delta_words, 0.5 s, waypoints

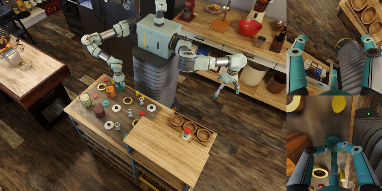R -203 1182 1026, 0 100 0, 94 0 34, 15, tips 0 -16 147, 14 8 147, -13 7 147. L 501 941 785, 0 100 0, -77 0 -64, 142, tips 0 82 147, 71 -41 147, -71 -41 147. Base. Camera 1221, -1 79 62, 100 1 0

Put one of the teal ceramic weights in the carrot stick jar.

R left 1 up 38 near 1 close 15t500508496i488494494m511493493 L right 0 B500500500
